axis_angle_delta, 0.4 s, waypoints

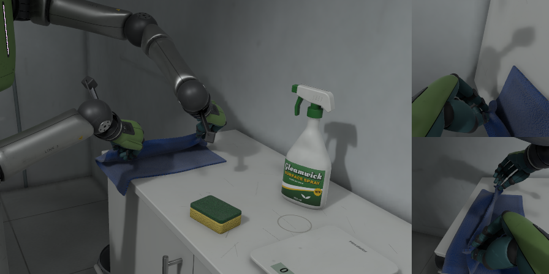R 406 65 61, -45 50 -74, 75 67 0, 0, tips 15 38 125, 22 53 126, 4 52 126, -13 47 121, -27 49 110. L 590 216 62, -46 51 -73, -74 -67 0, 0, tips 15 -38 125, 20 -53 126, 4 -53 126, -13 -47 122, -28 -49 109. Camera 814 -957 497, -17 92 -35, 98 20 5

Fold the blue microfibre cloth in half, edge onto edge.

right position: 2.9 -3.1 -1.7; rotation: 0.71 0.68 -0.15 3.4; thumb: 0.1 1.9 -0.7; index: -0.2 -1.2 -0.4; middle: 0.0 -0.5 -0.3; ring: 0.0 0.0 0.0; little: 0.0 0.1 0.0
left position: 3.3 -3.2 -1.6; rotation: 0.78 0.63 0.00 2.7; gripper: 0.0; thumb: 0.2 -1.9 -0.7; index: -0.1 1.2 -0.5; middle: 0.0 0.4 -0.3; ring: 0.0 0.0 0.0; little: 0.0 0.0 0.0
